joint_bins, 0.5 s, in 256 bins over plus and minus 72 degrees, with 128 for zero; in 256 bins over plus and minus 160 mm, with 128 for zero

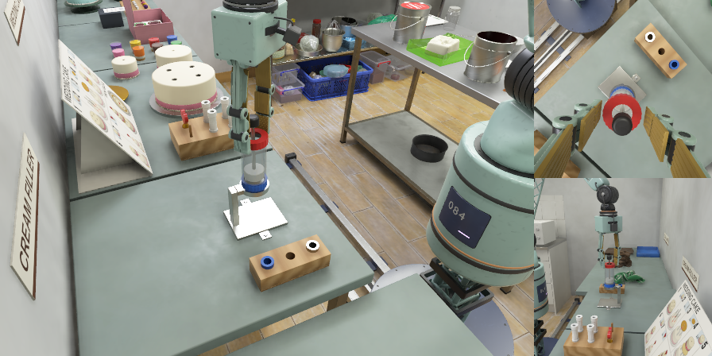R joints 17 22 117 0 41 -146, 631 -184 248, 1 0 -100, 78 63 0, 71. Torso joints 145. Camera 870 420 652, -32 -71 -63, -91 41 1

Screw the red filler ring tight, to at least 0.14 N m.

128 128 128 128 128 128 76 128
